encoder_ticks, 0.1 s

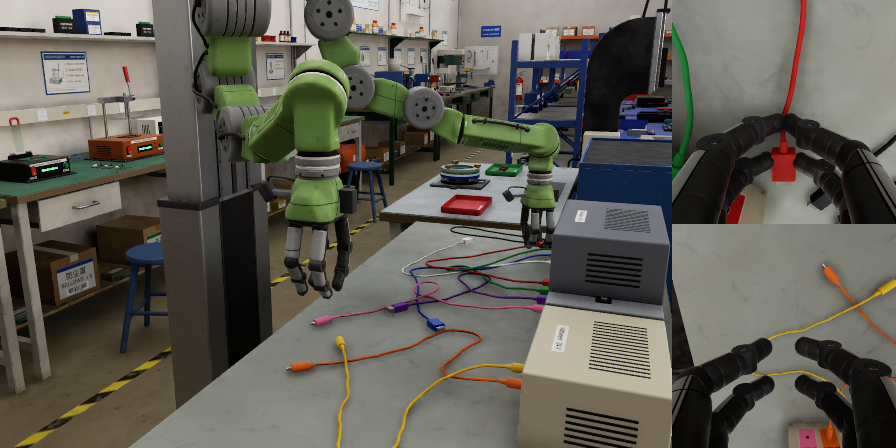R joints 41 -31 83 59 56 -144 -74, 360 -437 191, 0 -1 -100, 0 100 -1, 18, tips 18 -17 147, 18 17 147, -18 17 147, -18 -17 147. L joints 26 18 43 19 29 -96 -58, 545 419 36, 0 0 -100, -48 88 0, 0, tips 18 5 147, 18 -6 147, -18 -15 146, -18 16 145. Torso joints 800. Base. Camera 723 -1170 487, -40 88 -25, 91 41 -2
2512,1695,2996,2715,2690,414,1202,18,18,-17,147,18,17,147,-18,17,147,-18,-17,147,2340,2257,2534,2266,2381,958,1390,0,18,5,147,18,-6,147,-18,-15,146,-18,16,145,800,0,0,2048

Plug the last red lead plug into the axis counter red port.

2512,1695,2996,2715,2690,415,1202,18,19,-17,147,18,18,147,-18,17,147,-18,-17,147,2341,2229,2597,2269,2405,904,1413,0,18,-28,124,18,37,112,-18,27,118,-18,-26,118,800,0,0,2048
